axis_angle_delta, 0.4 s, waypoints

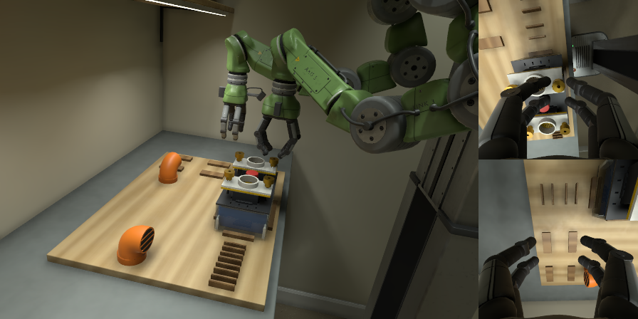R 454 -219 163, -1 1 -100, 0 100 1, 69, tips 18 -42 147, 18 43 146, -18 42 146, -18 -42 147. L 306 -62 181, -1 -1 -100, -99 16 1, 23, tips 19 20 147, 18 -19 146, -18 -21 147, -18 19 146. Base. Camera 277 735 473, 14 -91 -39, -98 -19 10

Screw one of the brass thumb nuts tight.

right position: 0.0 0.0 0.5; rotation: -0.94 0.33 -0.03 1.0; gripper: 6.9; thumb: 0.0 -0.1 0.0; index: 0.0 0.0 0.0; middle: 0.0 0.0 0.0; ring: 0.0 -0.1 0.0
left position: 0.0 0.0 0.5; rotation: 0.55 -0.60 0.58 0.9; gripper: 2.4; thumb: 0.0 0.1 0.0; index: 0.0 -0.1 0.1; middle: 0.0 0.1 0.0; ring: 0.0 0.0 0.0
base: 0.0 0.0 0.0
